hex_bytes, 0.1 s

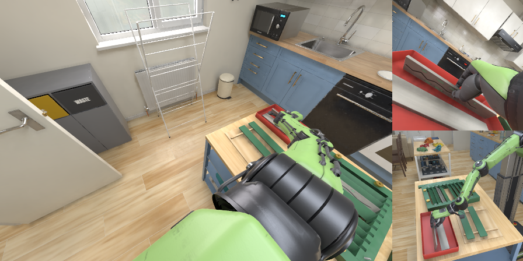R 599 627 555, 39 90 19, 80 -43 42, 0, tips 16 38 124, 16 56 125, 6 45 64, -10 42 56. Base. Head -35 52. Camera 675, 0 79 62, 100 0 0

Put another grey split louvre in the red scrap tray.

8037D27F5800800800FFF800800800800800800800800800800800800800800800800800
